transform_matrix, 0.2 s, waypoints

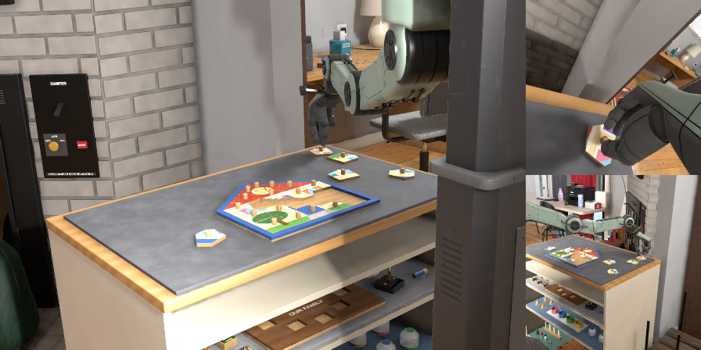R 855 -336 57, 0 0 -100, 93 -36 0, 18, tips 19 38 149, 31 75 150, 9 75 150, -13 48 79. Base. Camera -801 851 615, 82 -48 -31, -52 -85 -5
matrix: 0.357 0.934 0.004 0.855 0.934 -0.357 0.000 -0.336 0.001 0.004 -1.000 0.057; gripper: 0.018; thumb: 0.019 0.038 0.149; index: 0.031 0.075 0.150; middle: 0.009 0.075 0.150; ring: -0.013 0.048 0.079
base: 0.000 0.000 0.000

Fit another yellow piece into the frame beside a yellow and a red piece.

matrix: 0.345 0.939 0.003 0.855 0.939 -0.345 0.006 -0.335 0.006 0.001 -1.000 0.057
